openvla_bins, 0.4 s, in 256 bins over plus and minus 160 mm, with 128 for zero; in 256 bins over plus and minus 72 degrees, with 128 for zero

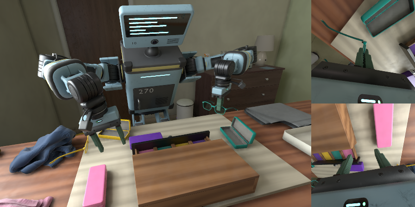R -146 136 528, 24 87 43, -94 31 -12, 66. L 330 23 810, 6 91 41, -70 33 -63, 3. Base. Camera 1277, -5 -92 -39

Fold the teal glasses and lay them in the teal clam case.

178 76 163 134 138 104 152 81 110 82 123 133 146 8 128 128 128
